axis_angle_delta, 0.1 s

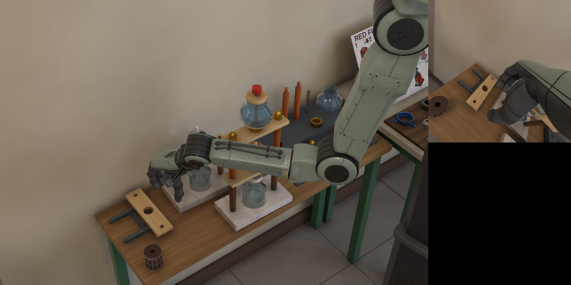R 556 253 204, 1 -1 -100, 100 -1 1, 60, tips 19 16 149, 31 96 150, 8 95 150, -13 49 80. Base. Camera -410 994 1509, 53 -51 -68, -71 -71 -2

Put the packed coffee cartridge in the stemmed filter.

position: -1.6 4.1 -3.2; rotation: 0.60 0.10 0.80 0.9; gripper: 5.7; thumb: 0.0 0.2 0.0; index: 0.0 -0.1 0.0; middle: 0.0 -0.1 0.0; ring: 0.0 -0.1 -0.1
